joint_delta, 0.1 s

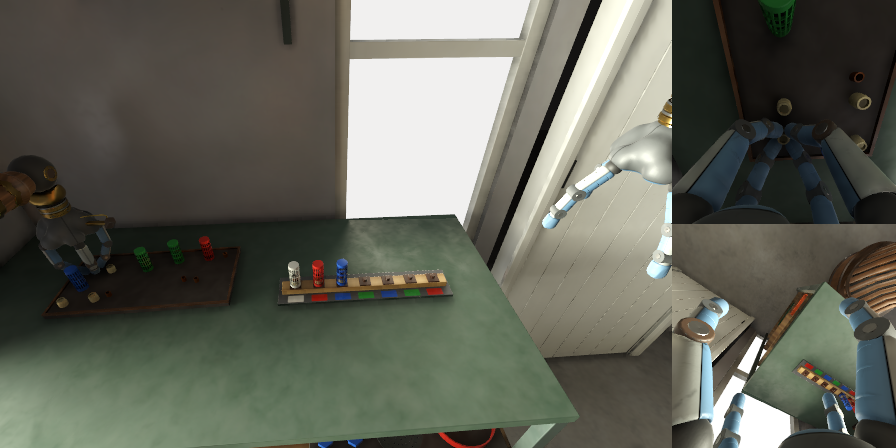R joints 70 104 -75 100 107 -101 -56, 628 -439 313, 0 0 -100, 0 100 0, 195, tips 0 -110 179, 109 0 179, 0 109 179, -109 0 179. L joints 69 83 -87 61 83 -89 45, 687 736 33, 0 -1 -100, -60 -80 0, 13, tips 0 15 179, 16 0 178, 0 -18 179, -17 0 179. Torso joints 254. Base. Camera 123 10 662, 79 8 -61, 10 -99 0

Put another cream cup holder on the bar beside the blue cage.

Rr500500500 L500500500500500500500487t500489494i486500493m500517490r515500492 B500500500
